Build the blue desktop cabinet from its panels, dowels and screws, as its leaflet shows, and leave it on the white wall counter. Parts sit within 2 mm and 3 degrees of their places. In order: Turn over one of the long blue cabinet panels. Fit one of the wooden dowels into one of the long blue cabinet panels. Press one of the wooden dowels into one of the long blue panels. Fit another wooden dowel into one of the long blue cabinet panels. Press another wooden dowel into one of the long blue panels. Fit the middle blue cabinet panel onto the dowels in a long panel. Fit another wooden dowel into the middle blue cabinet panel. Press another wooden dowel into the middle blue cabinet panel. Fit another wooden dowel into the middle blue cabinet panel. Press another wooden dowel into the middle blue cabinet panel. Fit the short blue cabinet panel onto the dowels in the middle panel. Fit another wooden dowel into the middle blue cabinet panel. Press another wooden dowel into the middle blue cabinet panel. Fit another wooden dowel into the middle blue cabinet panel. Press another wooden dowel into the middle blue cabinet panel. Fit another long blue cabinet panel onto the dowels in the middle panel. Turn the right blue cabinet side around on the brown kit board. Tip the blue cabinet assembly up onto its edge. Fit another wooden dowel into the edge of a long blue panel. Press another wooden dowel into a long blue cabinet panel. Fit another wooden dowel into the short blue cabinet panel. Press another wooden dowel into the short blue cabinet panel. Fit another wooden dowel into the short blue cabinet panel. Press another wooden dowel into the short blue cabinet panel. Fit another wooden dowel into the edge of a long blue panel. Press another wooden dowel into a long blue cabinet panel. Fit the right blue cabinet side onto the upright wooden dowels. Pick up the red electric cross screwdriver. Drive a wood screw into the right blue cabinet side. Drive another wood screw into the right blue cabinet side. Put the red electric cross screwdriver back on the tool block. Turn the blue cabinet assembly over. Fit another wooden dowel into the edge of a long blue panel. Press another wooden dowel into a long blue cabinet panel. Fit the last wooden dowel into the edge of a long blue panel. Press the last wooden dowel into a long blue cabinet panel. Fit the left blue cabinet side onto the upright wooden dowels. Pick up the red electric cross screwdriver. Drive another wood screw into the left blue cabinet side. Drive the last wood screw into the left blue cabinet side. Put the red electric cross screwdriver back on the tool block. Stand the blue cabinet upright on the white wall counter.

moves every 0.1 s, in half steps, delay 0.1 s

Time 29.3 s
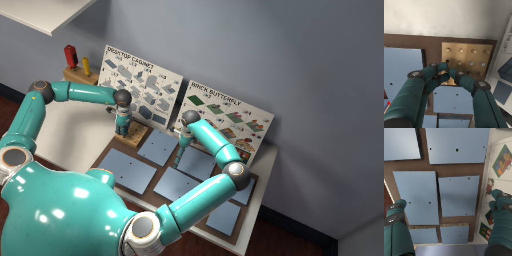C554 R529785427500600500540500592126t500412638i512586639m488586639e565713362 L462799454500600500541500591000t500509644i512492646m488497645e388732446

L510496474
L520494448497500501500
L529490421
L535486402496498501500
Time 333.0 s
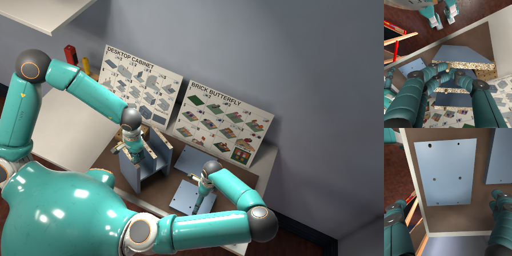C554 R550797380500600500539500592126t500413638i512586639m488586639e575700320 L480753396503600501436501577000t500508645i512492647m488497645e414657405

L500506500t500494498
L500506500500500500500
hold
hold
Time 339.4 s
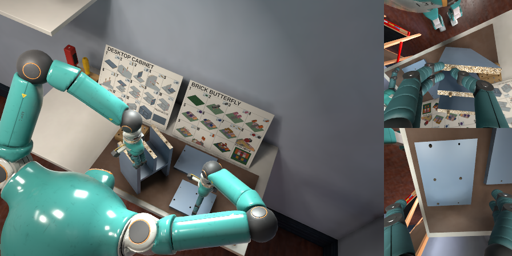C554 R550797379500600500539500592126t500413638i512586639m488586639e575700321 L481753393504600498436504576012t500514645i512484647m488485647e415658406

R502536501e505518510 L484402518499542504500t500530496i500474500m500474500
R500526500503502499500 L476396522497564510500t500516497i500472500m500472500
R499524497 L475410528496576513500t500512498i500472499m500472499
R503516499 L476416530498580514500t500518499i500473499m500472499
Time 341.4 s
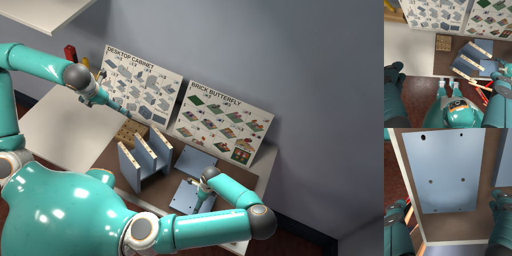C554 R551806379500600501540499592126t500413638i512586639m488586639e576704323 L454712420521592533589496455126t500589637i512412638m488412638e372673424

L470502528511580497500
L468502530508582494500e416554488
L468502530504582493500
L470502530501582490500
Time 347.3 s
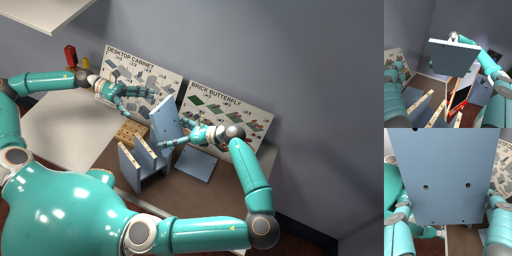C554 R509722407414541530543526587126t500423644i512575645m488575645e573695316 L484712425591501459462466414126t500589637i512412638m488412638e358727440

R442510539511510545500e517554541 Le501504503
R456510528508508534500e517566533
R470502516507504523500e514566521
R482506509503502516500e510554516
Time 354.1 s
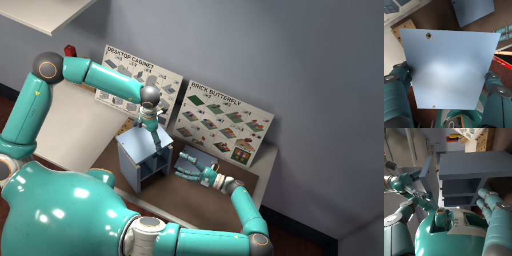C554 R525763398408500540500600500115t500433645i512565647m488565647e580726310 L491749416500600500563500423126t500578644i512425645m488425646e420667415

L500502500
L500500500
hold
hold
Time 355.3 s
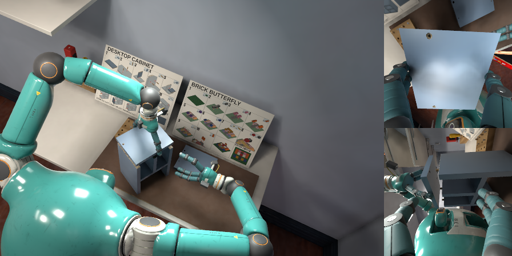C554 R525763398408500540500600500115t500433645i512565647m488565647e580726310 L491750416501600500563500422126t500578644i512425645m488425646e420667415

L499514504495500503500
L499518504496500501500
L499514504
L499506502
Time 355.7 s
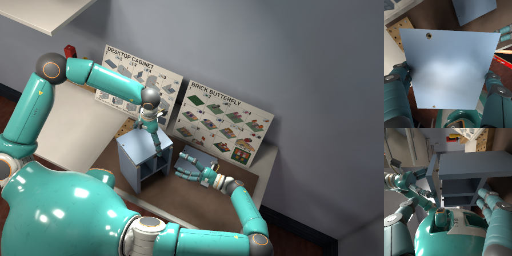C554 R525763398408500540500600500115t500433645i512565647m488565647e580726310 L491753417500600498563498422126t500578644i512425645m488425646e420669417

L500502500
R500500500 L501504498
L500506500
L500506500
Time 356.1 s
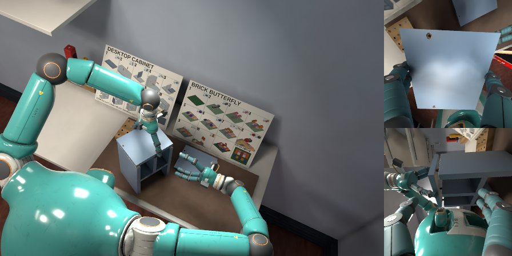C554 R525763398408500540500600500115t500433645i512565647m488565647e580726310 L491754417500600498563498422126t500578644i512425645m488425646e420669417

L500508500
L500510500
L500510500497500501500
Le502500501
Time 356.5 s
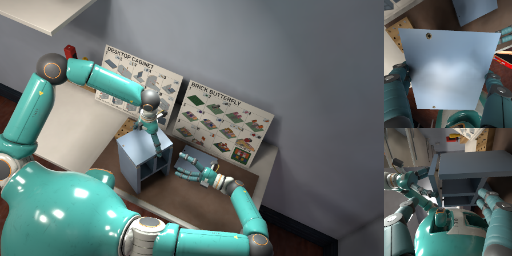C554 R525763398408500540500600500115t500433645i512565647m488565647e580726310 L491754417500600498563499422126t500578644i512425645m488425645e421669417

hold
hold
hold
L497506501
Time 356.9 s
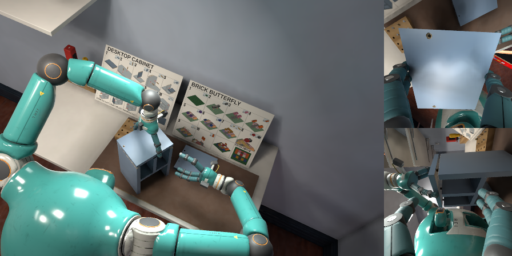C554 R525764398408500540500600500115t500433645i512565647m488565647e579726310 L491755416500600498563498422126t500578644i512425645m488425645e421669417

hold
hold
hold
hold
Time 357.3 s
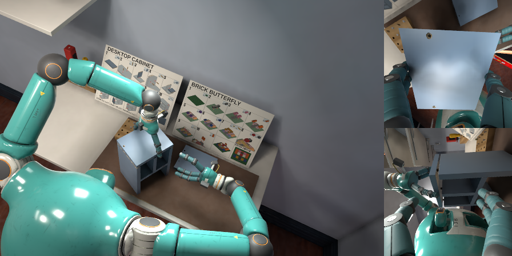C554 R525763398408500540500600500115t500433645i512565647m488565647e579726310 L491755417500600498563498422126t500578644i512425645m488425646e421669417

R497486501503496490500t500507500i500495500m500496500 L498500499500500500500t500471508i500523506m500521506
R495470503507490479500 L500498500t500495502i500504502m500503502
R492456504509486469500t500506500i500495500m500496500 Lt500501500i500499500m500499500
R492446504512484462500t500502500i500496500m500496500 L500494500t500502499i500498500m500498499
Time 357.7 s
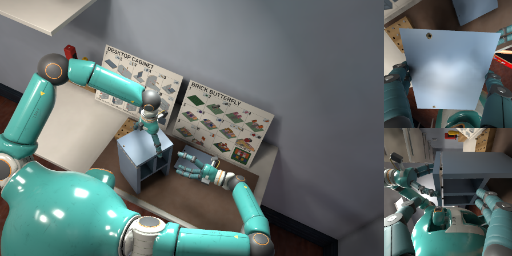C554 R524759399407508536510599504105t500439645i512561647m488562647e579724310 L491755417499600498563499422126t500579643i512424645m488423645e421669417

R492442504515482459500 L498478499t500503499i500497500m500498499
R490442505515482459500t500501501i500497500 L498462499500496500500t500504497i500494497m500495497
R488442505515482459500t500512502i500489501m500490501 L497460501496480501500t500506496i500492495m500492495
R491440503515482459500t500502500i500497500m500498500 L497466503491460501500t500504497i500495496m500494496
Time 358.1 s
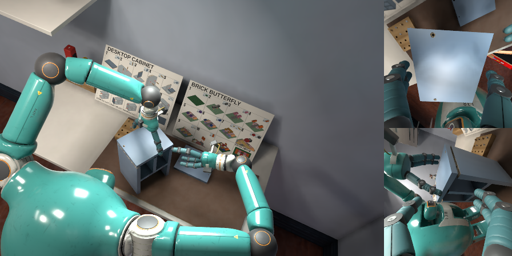C554 R522748399409533526539591518100t500441646i512558647m488559647e578715310 L491749416500600497565498424126t500583641i512419643m488420643e420668416

R490440505513482458500t500509501i500493501m500492501 L494480505489448503500t500502499m500497498e492490491
R488442505513482458500t500494498i500506499m500504499e495466524 L492492506488442505500t500489506i500507504m500505503
R484452503515482459500t500495499 L492500506488440505500t500483506i500512506m500512506
R477454506517482459500 L492492504489440501500i500512506m500512506
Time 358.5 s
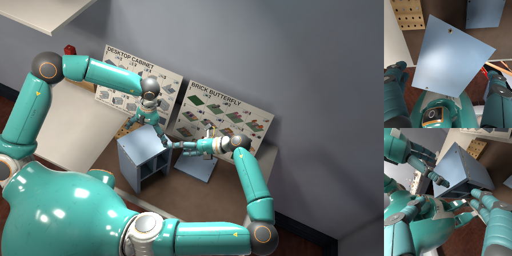C554 R520736400421559519561572533092t500445646i512554647m488554647e578709314 L489746417500599489590495456126t500581642i512418642m488418642e419666415

R467486506512482460500 L490502505489440503500t500493502i500511503m500511503
R457504510513482458500t500499500i500501500 L492498506488442505500t500500501i500511501m500510501
R451514510515482459500 L492498506488442505500i500513500m500513500
R449518509515482459500 L492498506489440503500t500498500i500510500m500511500
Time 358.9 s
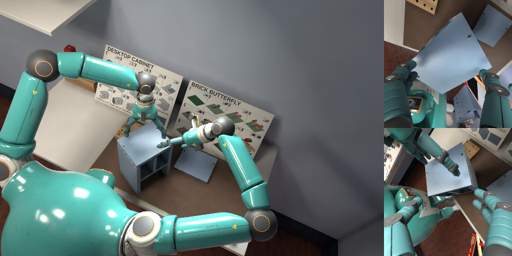C554 R512734401441579517574545549099t500441646i512558646m488557647e576704322 L488745418505598481600495501121t500571646i512434647m488433647e416665414

R449520509515482459500 L491498503489440503500t500492500i500505500m500505500e475496507
R449522509514482460500 L490498505489440503500t500489500i500502500m500503500e468502515
R449524509514482460500 L492498506489440503500t500494501i500504501m500504501e470504516
R451528510512482460500 L492504506489442503500t500487503i500514501m500514501e477498506
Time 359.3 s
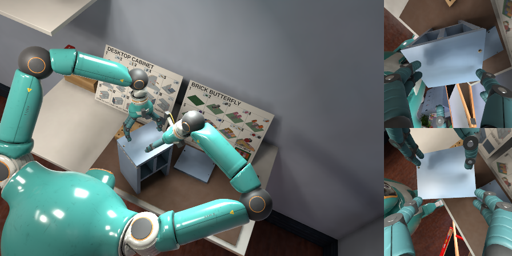C554 R502739403465592520576515563100t500441646i512558646m488558646e573699335 L486744419513596477589499545105t500563646i512441647m488441647e410664416

R464528508511488472500 L494510505491456503500t500498499i500501500m500500499e482500505
R479534502507492485500 L495520503493470502500t500499499i500500499m500500499e487510515
R492532500502496494500 L498530499t500503498i500493499m500493499
R500520500 L503522499500496500500m500496500
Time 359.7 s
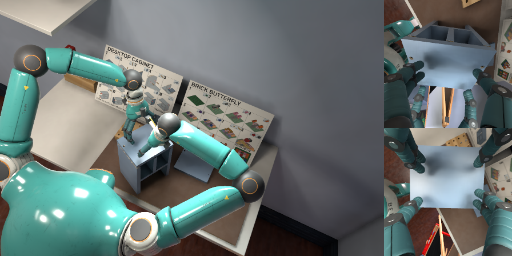C554 R496746404481595524571497570100t500441646i512558646m488558646e568696346 L485748420518595475572504569096t500559646i512446647m488445646e406665418

R503514499 L500516500
hold
L500504500
hold
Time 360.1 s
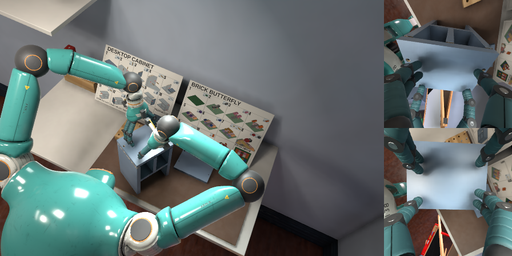C554 R496748404481595524571497570100t500441646i512558646m488558646e568697347 L485750420519595476571503570100t500560646i512442647m488442646e406666419

hold
R500502500 L500506500
R500506500 L500510500t500499500
R500508500 L500514500
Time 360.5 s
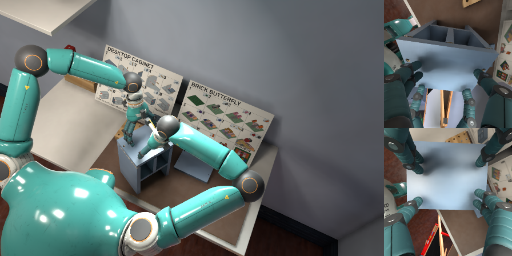C554 R496748404481595524571497570100t500441646i512558646m488558646e568697347 L485750420519595476571503570100t500559646i512442646m488442646e406666419

R500510500 L500516500
R500512500 L498518499
R502514501 L498520499
R501516503t500499500 L498522499i500501501
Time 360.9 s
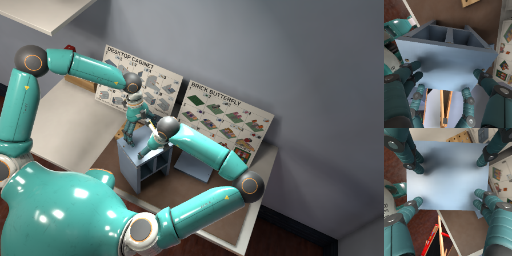C554 R496749404480595524571497570100t500441645i512558646m488558646e568698347 L485750420520595477571502570100t500559645i512441646m488442646e406666419

R502518501 L498524499
R502520501 L498528499
R502522501 L498530499i500502501
R502526501 L498532499
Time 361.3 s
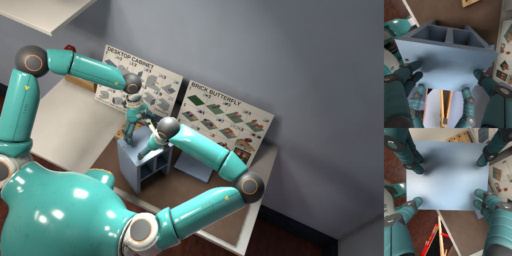C554 R496750404480595524571497570100t500441645i512558646m488558646e569698347 L485751420520595477571502570101t500559645i512441646m488442646e407666420

R502528501m500500501 L498534499499500502500t500500501i500502502
R500526500502500492500 L498534499503500499500
R500526500505500491500e493494508 L498532499503502497500
R501524503498500499500t500500501 L498532499497502503500i500504502
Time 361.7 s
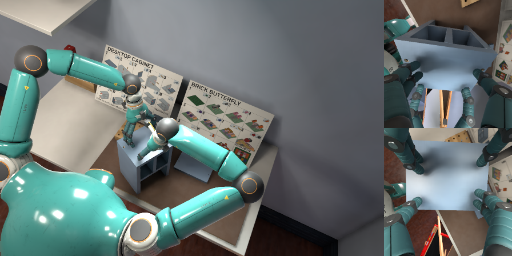C554 R496750404481595525571496570101t500440645i512558646m488558647e569699347 L485751420521595478571501570100t500558646i512440645m488442646e406666419

R503524503492502506500 L500532500491500510500t500502500i500505503
R502524501501502498500 L498532499499500504500
R502524501507500492500t500500501m500497502 L496532499506502495500
R504524501499500497500 L497532501499502502500i500504502
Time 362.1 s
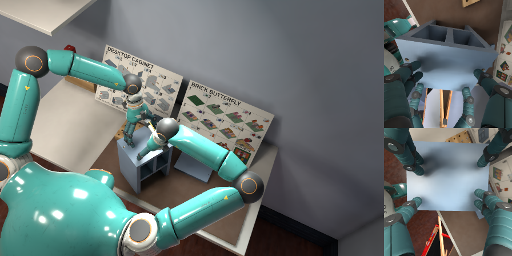C554 R495750404480595525572496570103t500439645i512558646m488559646e568698347 L485751420520595477571502570101t500559645i512441646m488442646e407666420

R504524501492500506500m500498501 L497532501491502510500
R503524499495500503500t500503501 L496532501494500505500i500505502
R504524501501500496500m500495502 L497532501500500500500t500498501i500504501
Rm500494502 Lt500497501
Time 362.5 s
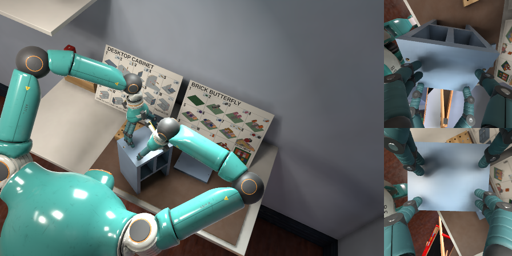C554 R495750404479595524572498570103t500440646i512558646m488561646e569699347 L485751420520595476571503570103t500561645i512441647m488442646e407667420

Lt500498501
Rt500504501m500495502 Lt500498501
Li500506501
Rt500504501m500494502 Lt500497501
R504526499t500505501 L496532501t500497502i500507502
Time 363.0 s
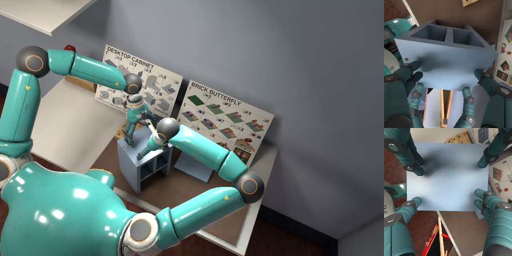C554 R495750404480595525572497570103t500439645i512558646m488560647e569698347 L486751420520595476571503570102t500561645i512441646m488442646e407667420

R504532499t500504501i500498501m500497501 L496534501t500496502
R504536499t500507501i500495501m500495501 L497538501
R504542499t500511501i500492501m500492501 L497542501i500507502
R504544501497500495500t500511501 L497544501499502502500t500495501
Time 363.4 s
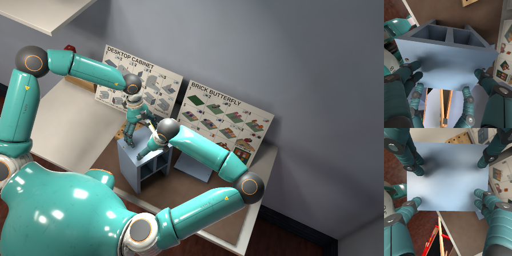C554 R495750404479595525572497570102t500439645i512557647m488561646e569698347 L485751420520595476571502570102t500561646i512441646m488442646e407667420

R504544501501500490500t500510501i500497500 L496544501503502497500
Rt500507502i500501500m500492502 Li500508503
R508544502496500501500t500506502i500503500 L497544503496502507500t500495501
R508544502493500502500t500505502i500504499m500494501 L497544503493502510500i500509504
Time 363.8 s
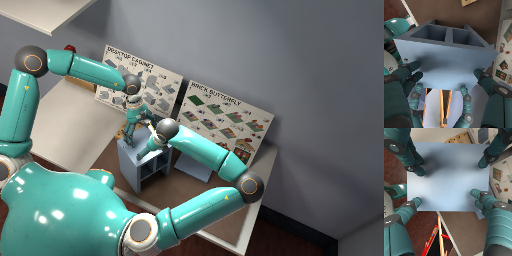C554 R495751404480595525572497570099t500440644i512551647m488561646e569698347 L485751420521595477571501570102t500560646i512440645m488442646e406666420

R506544502500500492500t500503501 L496544501502500501500t500494501i500509503
R506544502503500490500i500503499m500494502 L496544501503500497500t500493501
R506544500496500499500t500504502i500502500 L497544501496502505500
R506544500491500503500t500504502 L497544501493502510500i500511504
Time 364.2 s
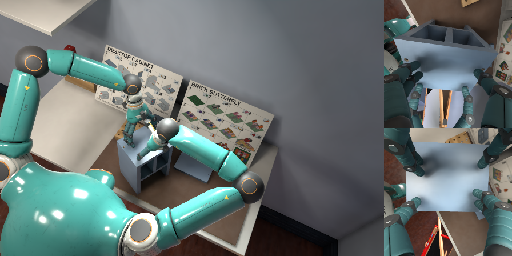C554 R495751404480595526572496570102t500438644i512555647m488560645e569699347 L486751420520595477571502570102t500559646i512439646m488442646e407667420

R506544500496500499500i500501500 L496544501496500505500i500511503
R506544502499500496500 L496544501500500500500
Lt500493502
R504544499497500495500m500496502 Li500512503
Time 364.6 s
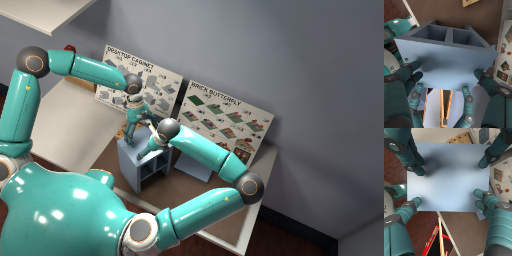C554 R495751404479594525571497570103t500439644i512556647m488561644e569699347 L486751420520595476571503570102t500560645i512440647m488442646e407667420

Ri500501500 L496544501
hold
R504526499497502495500t500502502m500496502e499498504 L493526502t500499502i500507503m500494500
R502480501495506496500t500500502i500503500m500498502e491478503 L489484503499498502500t500501502i500506503
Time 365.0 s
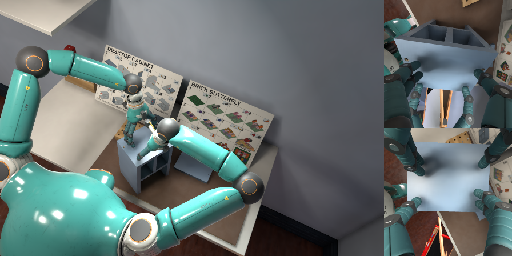C554 R495751404479595525571497570103t500439644i512557647m488561645e569699347 L486751420520595476571503570102t500560645i512440646m488442646e407667420

R502448501489520496500t500497501i500505500m500501502e481462507 L469456511503492503500i500504502
R501448496480542492500t500495500i500506500m500503501 L436462524505480504500t500502501i500497500e430478491
R502480488467560486500 L401498534506472508500t500504499i500492498e407506517
R506504494459570485500t500498500 L390526543505468512500e399524527
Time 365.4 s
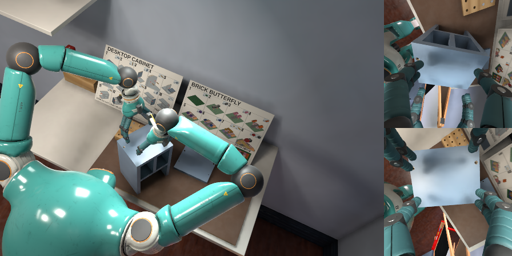C554 R496742404486597519582501557107t500437646i512561647m488562647e565692350 L479744423519596480566503575104t500561647i512445649m488437647e398663418

R511506499458570487500 L393528548505468512500i500494498e404528520
R512508495459570491500 L396528545505470512500t500501499i500497499e405532515
R513508492460570500500t500509500i500494500m500493500 L395528541505470512500t500491499i500505499m500507500e412534508
R516506490462568513500t500513500i500488500m500488500 L393528540505468512500t500487500i500511500m500512500e416536501
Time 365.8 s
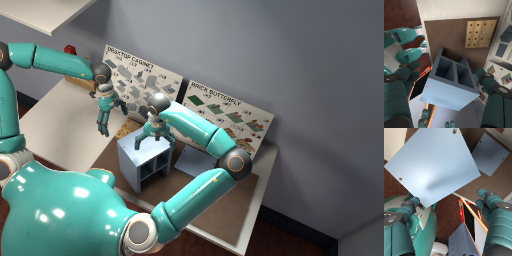C554 R498742401498599488600502501111t500435646i512563647m488563647e556687359 L452749433515598489544504590110t500564646i512437647m488437647e371671422

R518510491464566527500t500512500m500488500 L393530542504468514500t500489500i500511500m500512500e415542499
R519512491468566534500i500489500m500488500 L395530543504470514500t500493500i500512500m500512500e419550498
R519506491470566537500t500504500i500488500m500488500 L395526543505470512500i500511500m500512500e420548488
R518508489468566536500t500504500i500488500m500488500 L393528542505468512500t500497500i500511500m500512500e430544482
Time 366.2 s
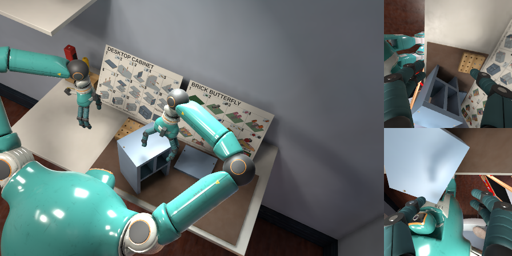C554 R501742398468591472586515450084t500448646i512550647m488548647e564693352 L428754442509599495521503598083t500551646i512451647m488451647e352681421

R516508488468566536500t500506500i500488500m500488500 L400526538505470512500t500495500i500510500m500505500e439540481
R517508486470566537500t500508500i500488500m500488500 L418520533505476510500t500492500i500505500m500505500e452538485
R517510486470566537500t500509500i500488500m500488500 L438518525503482509500t500491500i500504500m500504500
R517510484468566534500t500509500i500488500m500488500 L455516517502486507500t500499500m500501500
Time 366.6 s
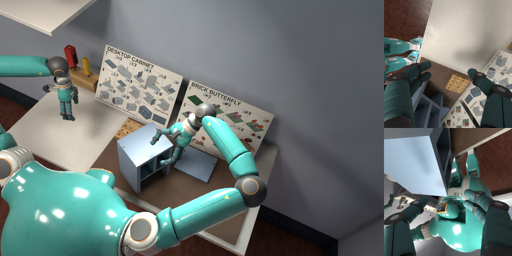C554 R503742396436573477551518416066t500454646i512537647m488536647e571698341 L410758449503600499503500600070t500546646i512461647m488459647e341687417

R517510484472566535500t500511500i500490500m500495500 L471508512501492504500t500489499i500512499m500512499
R514522483478566537500t500512500i500494500m500495500 Lt500496500i500501500m500502500
R512538481486566540500t500512500i500496500m500496500 L497504501t500486498i500509499m500510499
R512562481502566540500t500502499i500497499 Lt500501500i500496500m500496500
